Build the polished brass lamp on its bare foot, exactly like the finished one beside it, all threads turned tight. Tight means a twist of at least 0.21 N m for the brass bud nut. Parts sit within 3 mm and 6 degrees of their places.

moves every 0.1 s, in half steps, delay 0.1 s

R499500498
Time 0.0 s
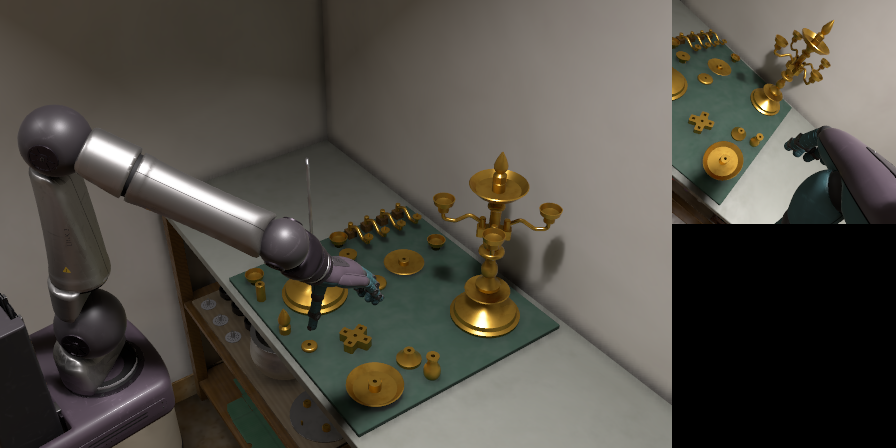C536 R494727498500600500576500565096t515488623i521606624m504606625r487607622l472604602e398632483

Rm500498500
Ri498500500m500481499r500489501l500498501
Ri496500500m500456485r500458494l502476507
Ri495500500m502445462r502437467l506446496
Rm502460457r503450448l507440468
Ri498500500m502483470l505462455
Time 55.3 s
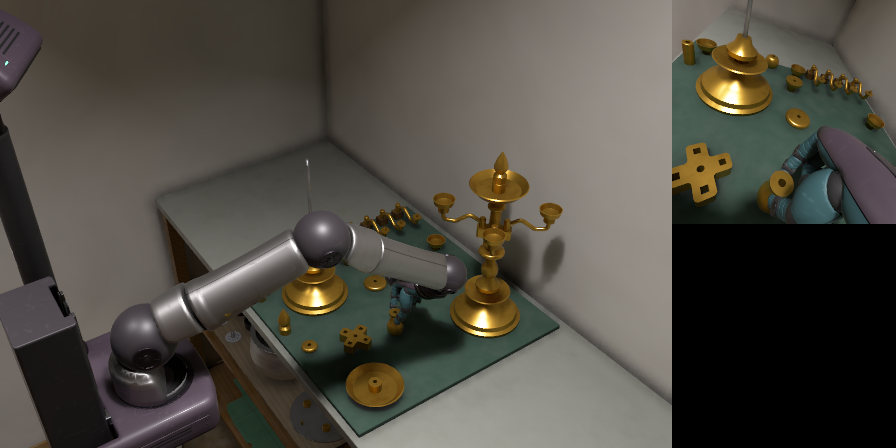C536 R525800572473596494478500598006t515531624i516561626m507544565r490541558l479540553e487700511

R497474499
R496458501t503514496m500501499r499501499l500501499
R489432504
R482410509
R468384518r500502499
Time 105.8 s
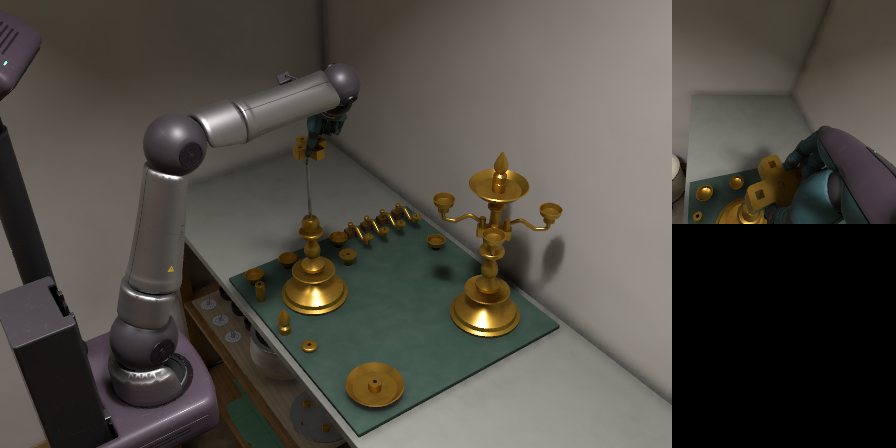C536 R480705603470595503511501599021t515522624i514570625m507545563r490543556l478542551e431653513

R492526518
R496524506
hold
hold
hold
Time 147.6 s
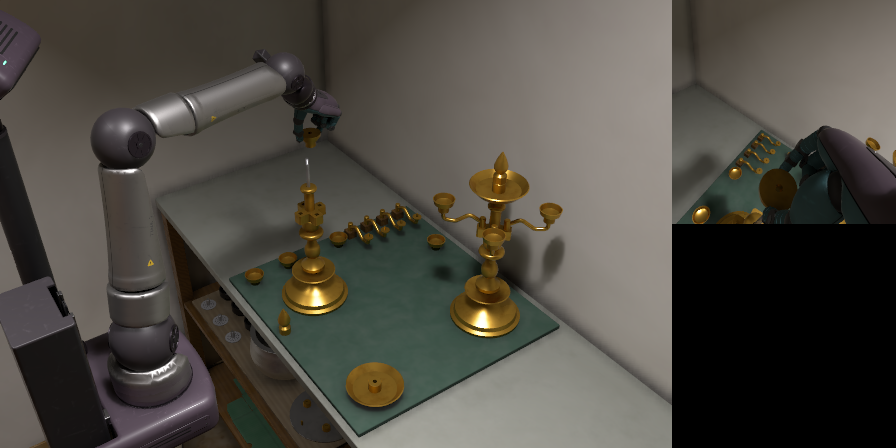C536 R480702609481596520574500568026t515518625i515572625m506545563r490543556l478541551e411650514

R493522479500490500500
R496522489
hold
hold
hold
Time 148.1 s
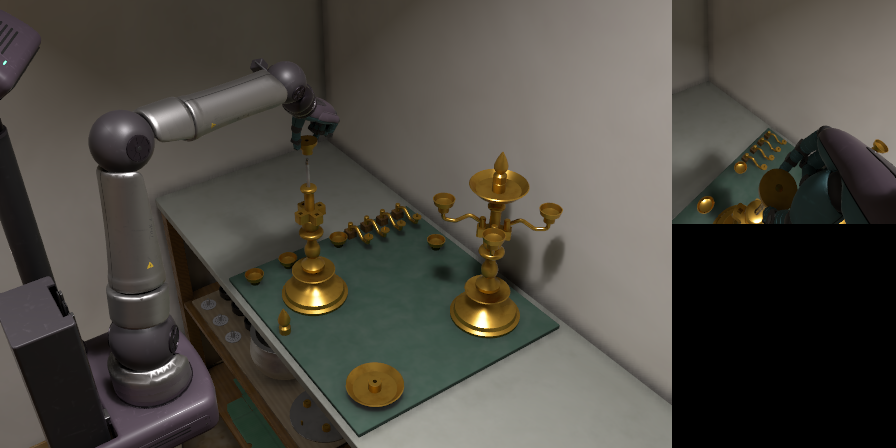C536 R479705607480596519570500572026t515518625i515572625m506545563r490543556l478541551e412649510

hold
R498506494503500501500
R496516495
R496520495503500503500t503514497
R498520494503500501500
R499516496
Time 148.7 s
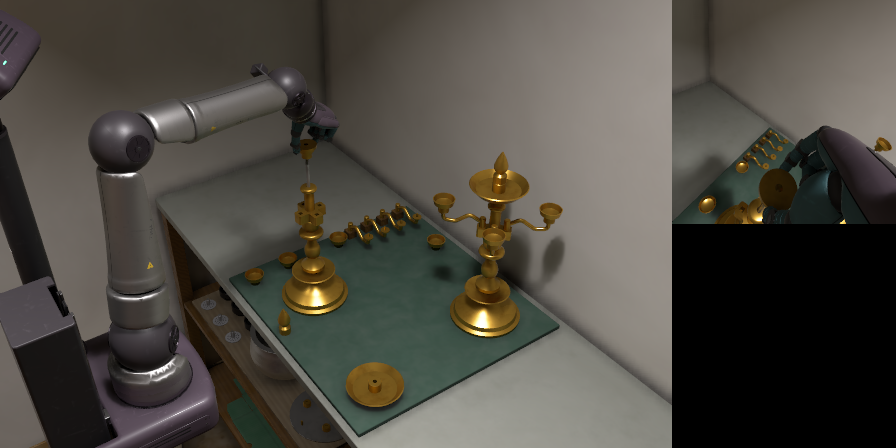C536 R478708606479596520570500572026t516518624i515572625m506545563r490543556l478541551e412649510

R499514496
R499510496
hold
hold
hold
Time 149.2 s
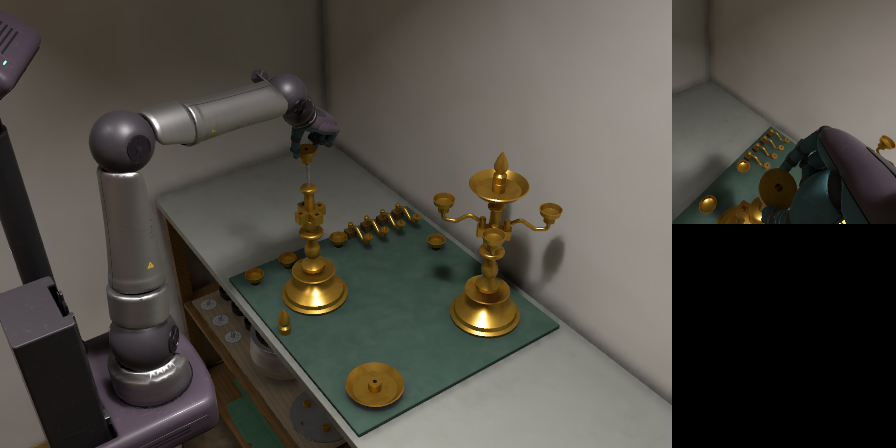C536 R478710606479596521570500572026t516518624i515572625m506545563r490543556l478541551e412649510

Rt500514498
hold
hold
R501508496
R501522496e497502510
R501536496e496504512
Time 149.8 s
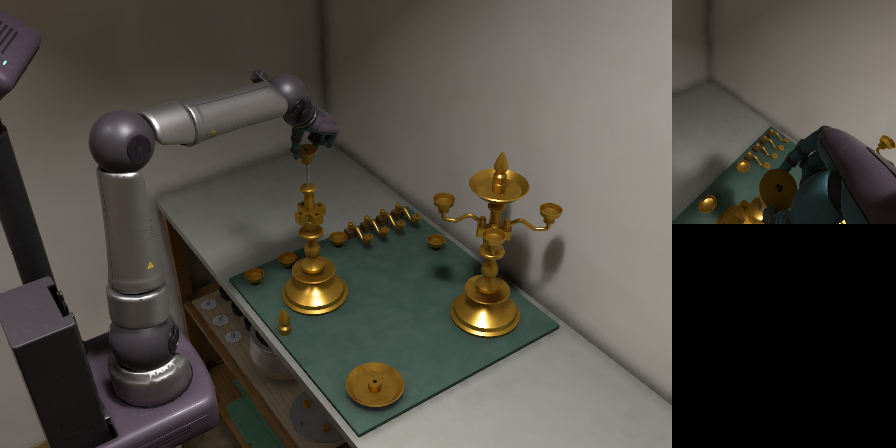C536 R478711606479596521570500572026t515518624i515572625m506545563r490543556l478541551e412649510

R499544496
R499552496
R498556494
R501548496
R501538496
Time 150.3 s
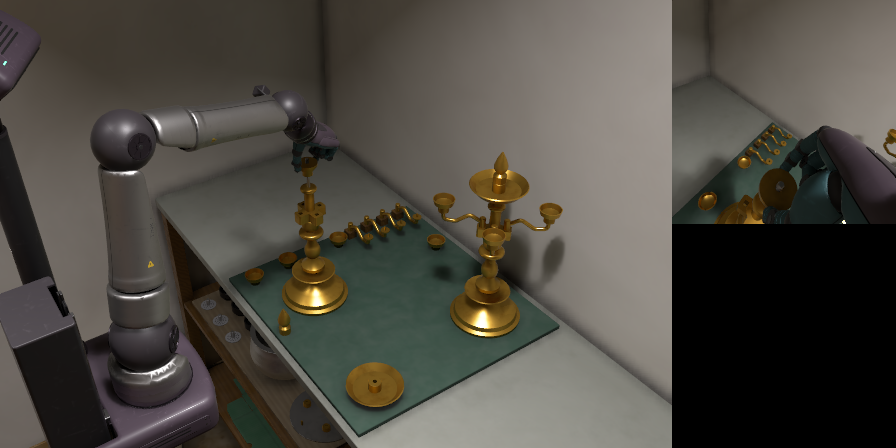C536 R478720606479596521570500572026t515518624i515572625m506545563r490543556l478541551e412650512

R499528496
R499522496
R499514496
hold
hold
